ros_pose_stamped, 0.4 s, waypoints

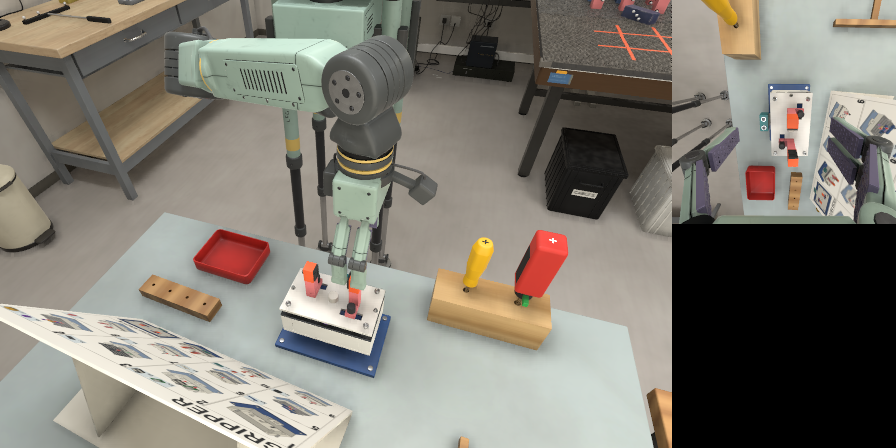R 698 214 220, 0 1 -100, 100 -4 0, 106. Base. Camera 1063 290 631, -69 -21 -70, -28 96 -2
pose: {position: {x: 0.6978, y: 0.2139, z: 0.2204}, orientation: {x: -0.722, y: -0.692, z: -0.003, w: 0.000}}
gripper: {position: 0.1055}
base: {forward: 0.0000, left: 0.0000, turn_left: 0.000}

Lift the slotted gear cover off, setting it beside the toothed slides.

pose: {position: {x: 0.7109, y: 0.1725, z: 0.1938}, orientation: {x: -0.722, y: -0.692, z: 0.000, w: -0.001}}
base: {forward: -0.0001, left: 0.0000, turn_left: 0.000}
